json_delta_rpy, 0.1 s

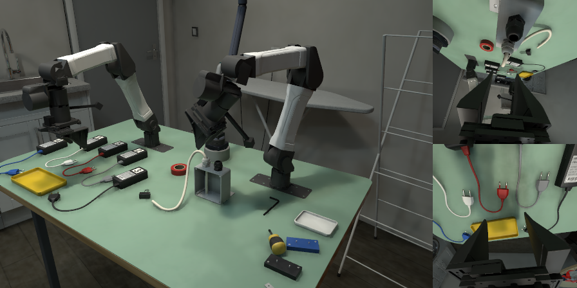R 396 -296 121, 2 -1 -100, -3 100 -1, 75. L 256 139 175, 2 -67 -75, 100 5 -1, 45. Camera 958 691 540, -75 -54 -38, -59 81 0

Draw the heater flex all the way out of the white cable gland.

{"left": {"position": {"x": -1.0, "y": -6.0, "z": -8.7}, "rotation": {"roll": 0.0, "pitch": 0.1, "yaw": -0.2}}}
